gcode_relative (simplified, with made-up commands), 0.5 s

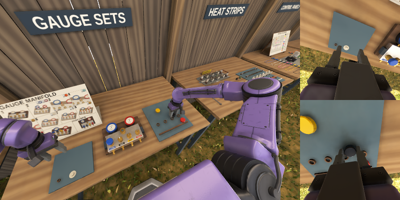R 470 -374 21, 0 0 -100, 3 -100 0, 37. L 427 305 143, 0 0 -100, 19 -98 0, 50. Base. Camera 124 -32 644, 64 -28 -72, -40 -92 0

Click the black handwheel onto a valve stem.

T1 G91 G1 X0.4 Y1.0 Z24.2 A0.0 B0.0 C0.0 S0.0
